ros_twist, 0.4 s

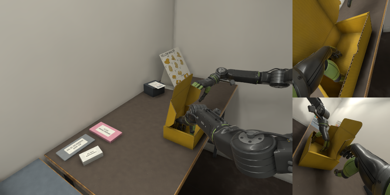R 566 -276 913, 34 47 -82, 42 70 57, 55, tips 15 12 124, 20 80 125, 4 82 125, -13 82 122, -27 84 109. L 565 -61 817, 1 -1 -100, -63 78 -1, 69, tips 15 -5 124, 21 -89 125, 4 -90 125, -12 -90 121, -28 -91 109. Base. Camera 422 644 1396, 41 -79 -46, -90 -44 -4

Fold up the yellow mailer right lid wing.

right_twist: {linear: {x: 0.021, y: 0.109, z: 0.020}, angular: {x: 0.18, y: 0.17, z: -0.18}}
right_gripper: {position: 0.056}
right_thumb: {thumb_x: 0.000, thumb_y: 0.000, thumb_z: 0.000}
right_index: {index_x: -0.002, index_y: 0.001, index_z: 0.002}
right_middle: {middle_x: 0.000, middle_y: 0.000, middle_z: 0.000}
right_ring: {ring_x: 0.000, ring_y: 0.000, ring_z: 0.000}
right_little: {little_x: 0.000, little_y: 0.000, little_z: 0.000}
left_twist: {linear: {x: 0.000, y: 0.000, z: 0.000}, angular: {x: 0.00, y: 0.00, z: 0.00}}
left_gripper: {position: 0.071}
left_thumb: {thumb_x: -0.002, thumb_y: -0.001, thumb_z: 0.002}
left_index: {index_x: 0.000, index_y: 0.000, index_z: 0.000}
left_middle: {middle_x: 0.000, middle_y: 0.000, middle_z: 0.000}
left_ring: {ring_x: 0.000, ring_y: 0.000, ring_z: 0.000}
left_little: {little_x: 0.000, little_y: 0.000, little_z: 0.000}
cmd_vel: {linear: {x: 0.000, y: 0.000}, angular: {z: 0.000}}
